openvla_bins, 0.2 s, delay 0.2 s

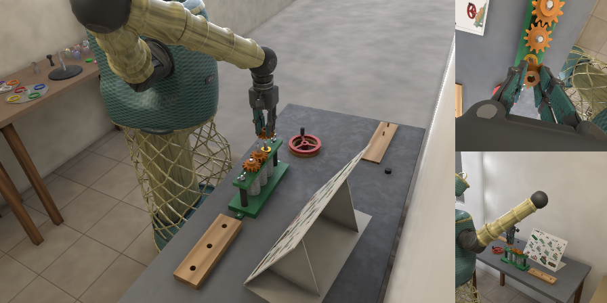R 124 -80 1179, 10 79 60, -86 -23 46, 23. Base. Camera 862, -10 -80 -59

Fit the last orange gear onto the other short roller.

128 129 128 128 128 128 0 128 128 128
